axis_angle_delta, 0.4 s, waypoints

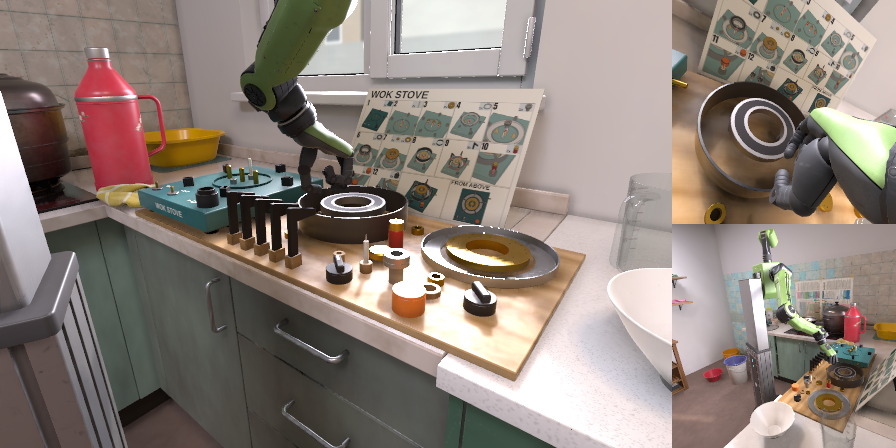R 192 -483 895, 0 4 -100, 3 -100 -4, 8, tips 18 30 106, 18 64 108, 6 43 74, -10 40 66. Base. Camera -436 -203 1097, 85 -40 -35, -44 -90 -2

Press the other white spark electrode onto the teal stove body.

position: -15.8 0.9 -1.6; rotation: -0.08 0.07 -0.99 23.0; gripper: 0.9; thumb: 0.0 0.0 0.0; index: 0.0 0.0 0.0; middle: 0.0 0.0 0.0; ring: 0.0 0.0 0.0
base: 0.0 0.0 0.0
